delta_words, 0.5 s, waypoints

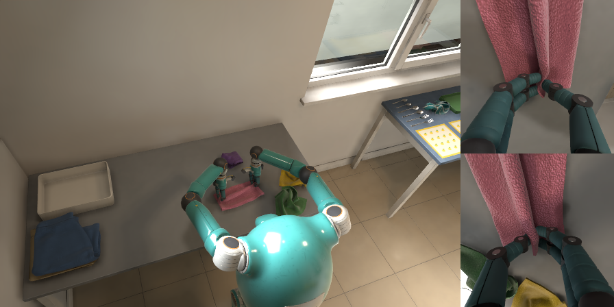R 246 1536 1094, 7 98 -17, -34 18 92, 1, tips 0 -13 147, 12 5 147, -12 5 147. L 52 1533 988, 6 97 -23, 33 -23 -91, 0, tips 0 15 144, 12 -2 145, -12 -2 145. Base. Camera 1567, 5 76 65, 100 -7 0

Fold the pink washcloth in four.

R left 3 up 1 away 8 tipaway 5 tipleft 2 open 48t500478499i500529499m500529499 L left 2 away 7 tipaway 6 tipleft 2 open 48t500519501i500468501m500467502
